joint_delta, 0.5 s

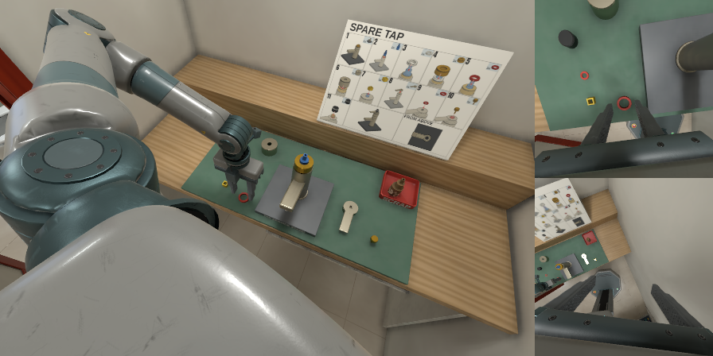R joints 164 18 -129 76 -33 109 -128, 463 -182 776, 4 -13 -99, -22 -97 12, 128. L joints 74 76 -116 134 -125 65 -93, 338 387 46, 0 0 -100, 34 -94 0, 51. Torso joints 853. Base. Head 44 56. Camera 105 52 716, 40 39 -83, 70 -72 0

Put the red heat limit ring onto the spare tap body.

L474484494476475477508500 B500500500 E499500
